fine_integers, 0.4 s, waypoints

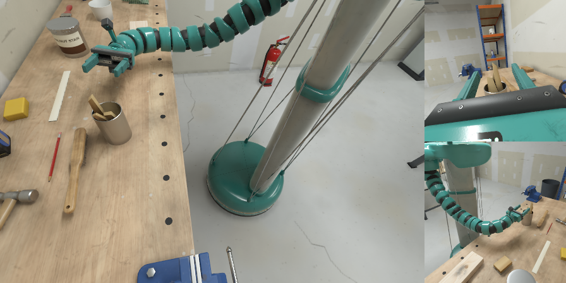R 388 488 1064, -56 80 20, 83 55 10, 70. Camera -118 726 1406, 30 -51 -80, -82 -56 6
38835,48799,106413,-5938,-12942,-8923,6963

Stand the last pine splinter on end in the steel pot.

done
